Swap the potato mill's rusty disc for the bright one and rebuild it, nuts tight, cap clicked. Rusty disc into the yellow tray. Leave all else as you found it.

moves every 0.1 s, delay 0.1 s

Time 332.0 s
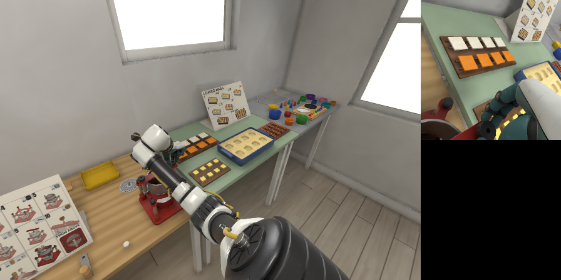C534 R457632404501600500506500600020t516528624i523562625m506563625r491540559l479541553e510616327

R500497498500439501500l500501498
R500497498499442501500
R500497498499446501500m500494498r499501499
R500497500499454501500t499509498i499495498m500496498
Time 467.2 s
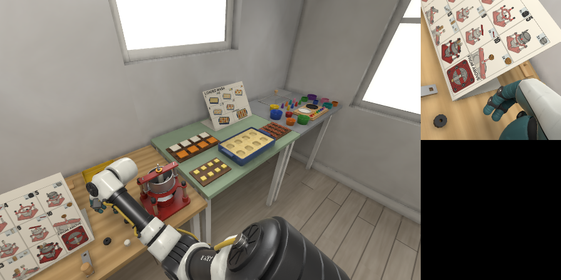C534 R403652350500600500401500512039t515520624i524574625m506574625r490541566l478539560e482627298

R485556483500493500500
R493547490500497501500
R498533495500499501500
R500516499
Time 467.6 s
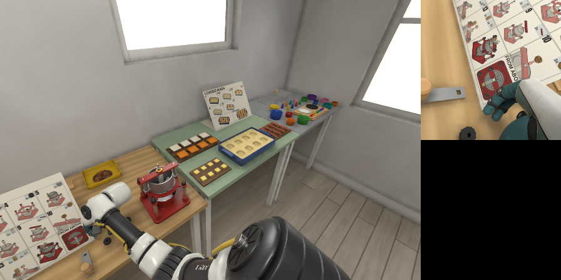C534 R397673344500600500400500502039t515520624i524574625m506574625r490541566l478539560e481627294

hold
hold
R501498499
hold
hold
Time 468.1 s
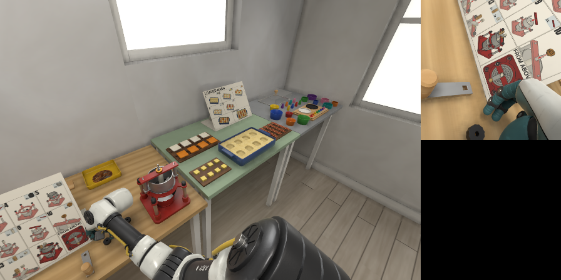C534 R397676344500600500400500502039t515520624i524574625m506574625r490541566l478539560e481627294

R501505498500499500500
R501512497
R501516498
R500514499t500505500i500495500m500495500
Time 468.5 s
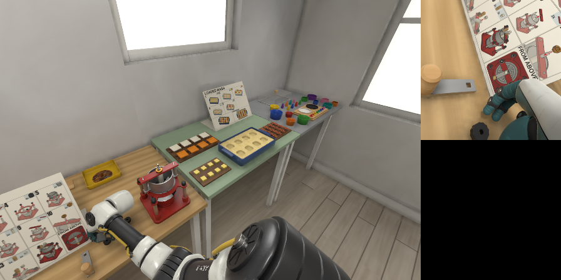C534 R397680344500600500400500502039t515520624i524574625m506574625r490541566l478539560e481627294

R500508499
Rt500505500i500495500m500495500
Rt500505500i500495500m500495500
Rt500504500i500495500m500495500
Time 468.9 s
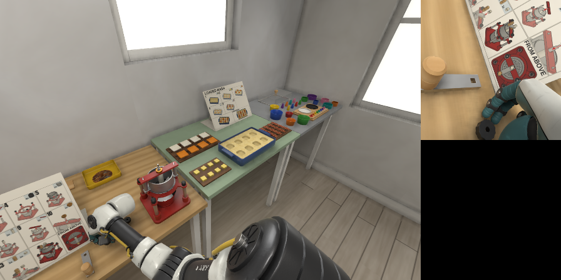C534 R397683344500600500400500502027t515526625i524568625m506567625r490541566l478539560e481627294

Rt500505500i500495500m500495500
Rt500505500i500495500m500495500
Rt500501500i499500500m500499500
Rt500506498i499498499m500497498r500500499
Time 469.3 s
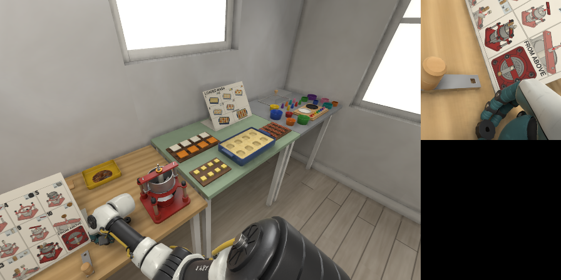C534 R397682344500600500400500502021t515528625i524564626m506564626r490541566l478539560e481627294

Rt501512496i499496498m500495497r500500497l501500497
Rt501516495i499493498m499493497
Rt501514496r500500497
R501492499r500500497l501501498
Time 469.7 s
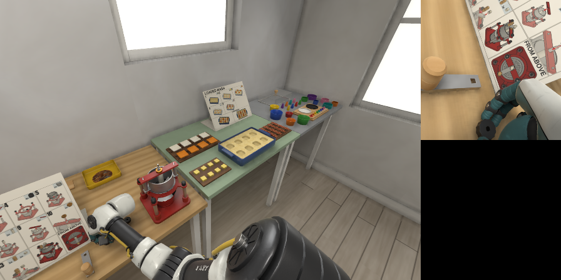C534 R397683344500600500400500502019t515530624i524564625m506564625r490540563l479539557e481627294

R501481499i499493498l501501498
R500464499r500500497l500500498
R500448499l500500498
R502436501500501500500r500501497l500500498
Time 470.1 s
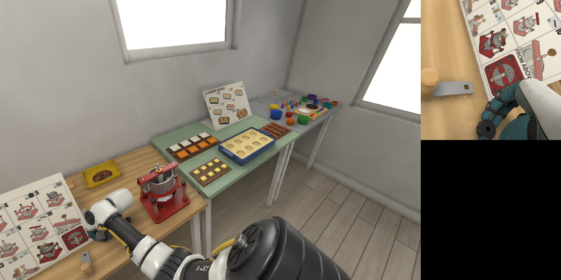C534 R397670344500600500400500502019t515530624i524564625m506564625r490540560l479540554e481627294

R506432504
R514434512500503500500r500501498l500501498
R524440523500505499500
R534452533500506499500
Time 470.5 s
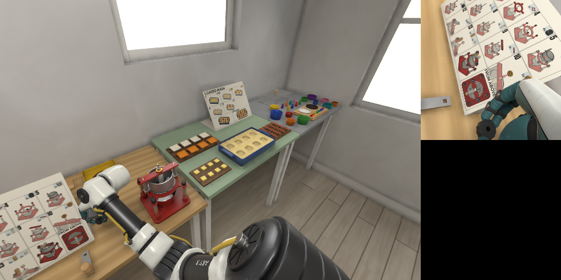C534 R402646349500600500400500506019t515530624i524564625m506564625r490541557l478541552e482625300

R541460541500507500500r500501499l500501499
R545467544499509500500
R546471544499509500500
R546471544500509500500
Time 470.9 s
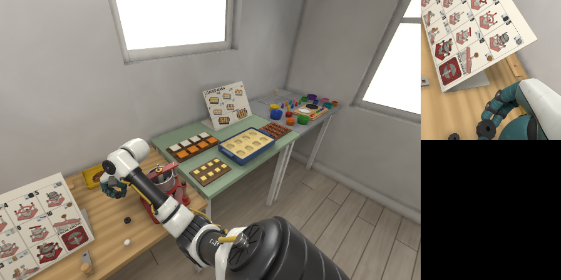C534 R419632366500600500401500517019t515530624i524564625m506564625r490542556l478542551e496621318

R545471543500509500500
R545471543500509499500
R545471543500509500500
R546472544500509500500
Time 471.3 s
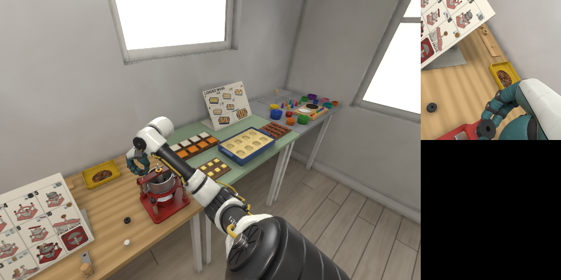C534 R437621384500600500404500529019t515530624i524564625m506564625r490542556l478542551e514610333

R546473545500509500500
R544486542500508500500
R538508536500507500500
R528525527500506500500
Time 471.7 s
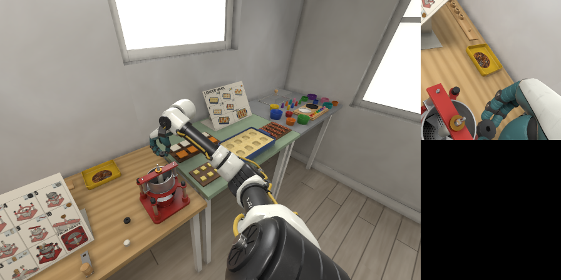C534 R454617401500600500408500540019t515530624i524564625m506564625r490542556l478542551e530597341

R514529513
R504521503
R500510499
Rt500513496r499501499
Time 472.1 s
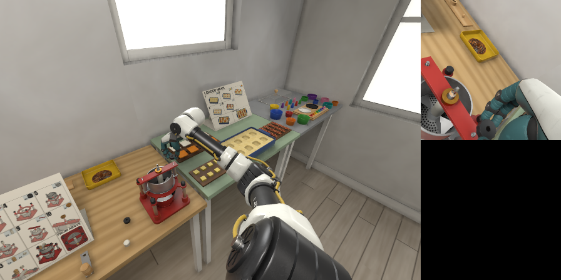C534 R458626405500600499409500542019t515530624i524564625m506564625r490542556l478542551e533598339

hold
hold
R500499498
R499501498501500500500
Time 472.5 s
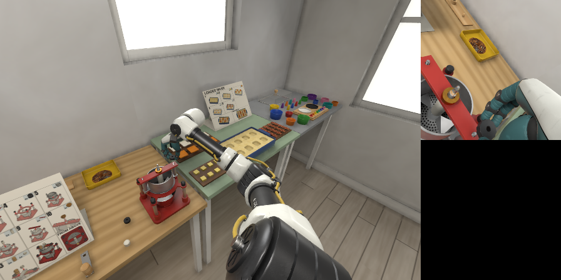C534 R458626405500600500409500542019t514530624i524564625m506564625r490543556l478542551e533598339

R499503498
R500504498
R500504498
R500504498
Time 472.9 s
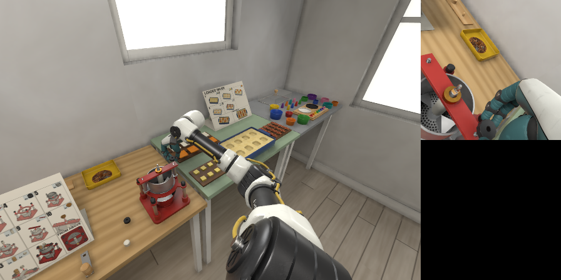C534 R458628405500600500409500542019t514530624i524564625m506564625r490543556l478542551e533599339

R500504499
R500504499
R500503499
R500503498
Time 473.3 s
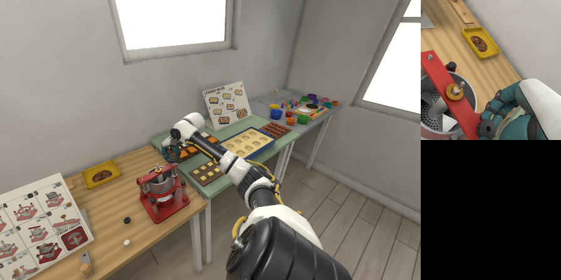C534 R458631405500600500409500542019t514530624i524564625m506564625r490543556l478542551e533600338

R500503498
R500504498
R500503499
hold
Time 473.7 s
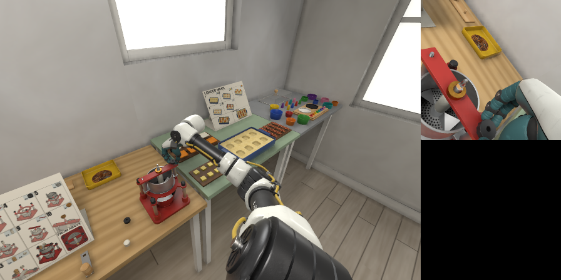C534 R458632405500600501409500542019t514530624i524564625m506564625r490543556l478542551e533601338

R500498499
hold
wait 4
R500498498500503500500
R499499499500518500500
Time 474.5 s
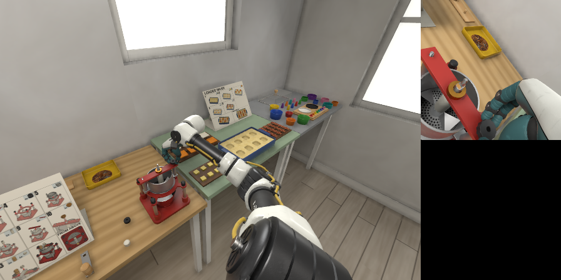C534 R458632405500600500409500542019t514530624i524564625m506564625r490543556l478542551e533601338

R499499499500535500500
R499499498500548500500t503513497i499493498
R499499498500556500500
R498499499500560500500
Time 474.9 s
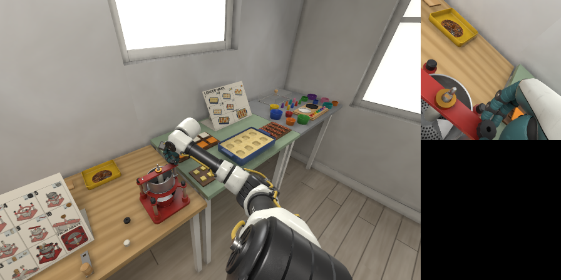C534 R457632405500600500441500580019t514529624i524563625m506564625r490543556l478542551e526610332

R498499499500560499500
R498499499500561499500
R499499499500561499500
R499499499500560499500
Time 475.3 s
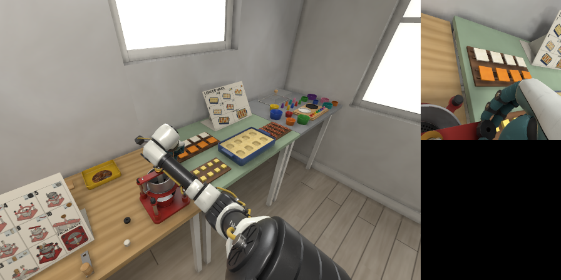C534 R457632405499600500519500598019t514529624i524563625m506563625r490543556l478542551e500615325

R499499499500558499500
R499499499500552499500
R499499498500547499500
R500498498500540499500t503510498i499496499m500495499
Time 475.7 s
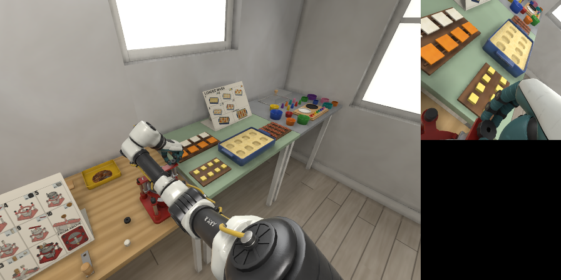C534 R457632406500600500581500559019t513529624i524563625m506563625r490543556l478542551e480603327

R501498498500524500500t501503500i500499500m500499500
R501499498500506500500t500498500i500501500m500501500
R502499498500484500500t500496500i500503500m500503500
R501499499500469500500t501495500i500505500m500505500r500500501
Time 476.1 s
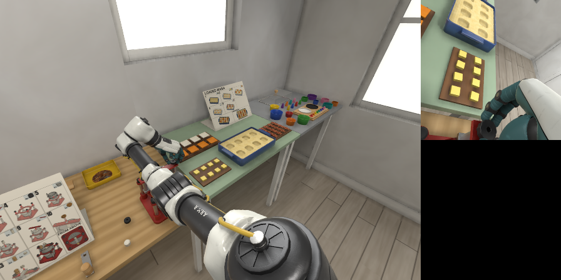C534 R458632405500600500593500536022t513528624i524564625m506565625r490543556l478542551e477599328

R501498499500458500500t501495500i500506500m500506500r500499502l500499501
R501498499500449500500t501497500i500504500r500498506l501498505
R501498498500443500500t501499500m501501500r500499504l500499504
R501498498500441500500r501497504l501499506
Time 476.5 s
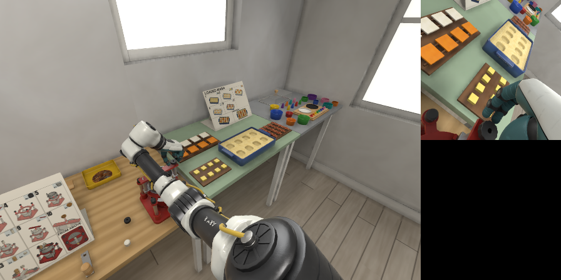C534 R458633405500600500555500583033t514523624i524570625m506571625r490541560l478540554e494614325

R500497499500439500500r500499505
R499497499500439500500l501499503
R499497499500440501500r500501503
R499498498499440501500l500500501
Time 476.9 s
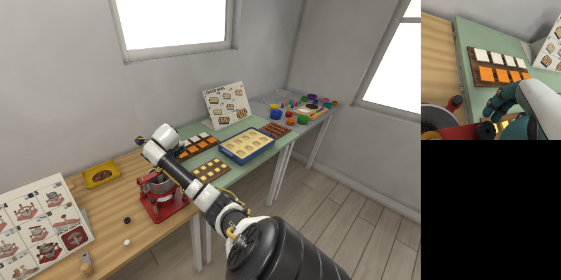C534 R457633406501600500486500599033t515523624i524570625m507570626r490540565l479540559e513615328

R500498498499443501500t500506500i500496500m500494500r500500501l500500501
R500497499499448501500
R500497499500459502500t500505500i500496500m500494500
R499497500500477502500t500500499i500496500m500494500
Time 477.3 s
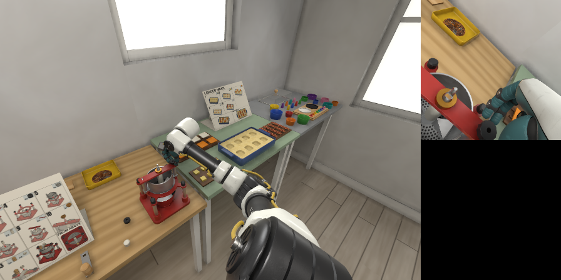C534 R457633405501600500416501554024t515527625i524567625m507565626r490540566l479539560e531602337

R500497500i500496500m500499499
R500497500499500500500i500496500
R501498499499508500500t499500500i500496500
R500499499500524500500i500495500
